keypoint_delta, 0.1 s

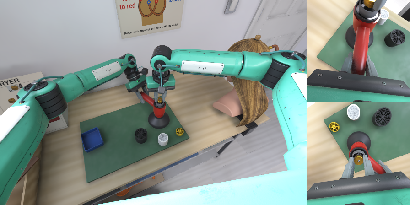R 28 485 435, 0 100 -1, -99 0 -16, 24. L -44 563 504, 41 82 -40, -69 -1 -72, 31. Base. Head -9 49. Camera 668, 0 76 65, 100 0 0

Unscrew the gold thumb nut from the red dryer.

R501500500483500515515500486 L500500500521500522479500478 B500500500
